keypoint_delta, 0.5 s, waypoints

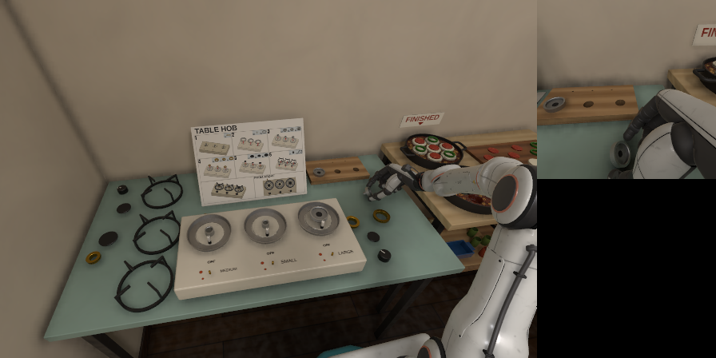R 410 734 749, -55 83 11, 20 0 98, 33, tips 21 28 176, 22 104 178, 9 62 105, -14 57 94, -30 56 85. Base. Camera 762, 0 67 74, 100 0 0

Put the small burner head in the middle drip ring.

R498503501502500505499499493t500505500i499496500m500500500r500499500l501500499 B500500500
